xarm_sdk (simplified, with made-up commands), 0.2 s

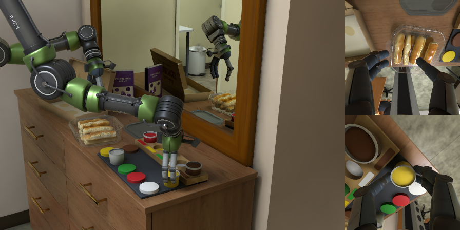R 455 -564 947, 0 0 -100, -74 -68 0, 43, tips 0 -30 145, 12 30 147, -12 30 146. L 505 -33 1052, -1 -4 -100, -19 -98 4, 58, tips 0 38 146, 12 -37 146, -12 -37 147. Base. Camera -336 -1530 1588, 60 73 -34, 78 -63 2
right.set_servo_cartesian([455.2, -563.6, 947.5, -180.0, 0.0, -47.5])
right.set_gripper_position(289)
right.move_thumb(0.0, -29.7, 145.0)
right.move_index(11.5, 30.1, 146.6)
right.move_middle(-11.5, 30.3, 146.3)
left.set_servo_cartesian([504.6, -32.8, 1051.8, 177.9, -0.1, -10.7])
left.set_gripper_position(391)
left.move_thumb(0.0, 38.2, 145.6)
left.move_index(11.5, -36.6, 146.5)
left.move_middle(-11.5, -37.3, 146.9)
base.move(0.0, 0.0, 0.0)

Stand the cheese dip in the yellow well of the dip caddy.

right.set_servo_cartesian([455.8, -561.5, 971.2, -180.0, 0.0, -47.5])
right.set_gripper_position(187)
right.move_thumb(0.0, -22.1, 143.9)
right.move_index(11.5, 22.4, 145.6)
right.move_middle(-11.5, 22.6, 145.3)
left.set_servo_cartesian([504.5, -32.8, 1051.8, 177.9, -0.1, -10.7])
left.set_gripper_position(393)
left.move_thumb(0.0, 38.8, 145.6)
left.move_middle(-11.5, -37.9, 146.8)
base.move(0.0, 0.1, 0.0)
